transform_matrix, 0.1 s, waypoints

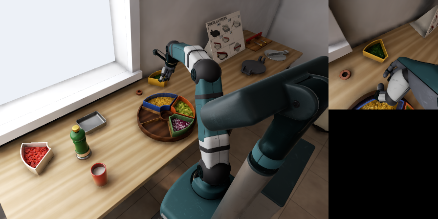R 588 -279 904, 6 50 -87, 24 -85 -47, 12, tips 17 28 106, 18 66 108, 6 44 74. Camera -64 457 1645, 46 -55 -69, -72 -69 7
matrix: 0.970 0.236 0.062 0.588 0.175 -0.851 0.496 -0.279 0.170 -0.470 -0.866 0.904; gripper: 0.012; thumb: 0.017 0.028 0.106; index: 0.018 0.066 0.108; middle: 0.006 0.044 0.074

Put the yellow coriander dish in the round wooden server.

matrix: 0.943 -0.142 0.302 0.602 -0.283 -0.821 0.495 -0.304 0.178 -0.552 -0.814 0.895; gripper: 0.013; index: 0.018 0.065 0.108
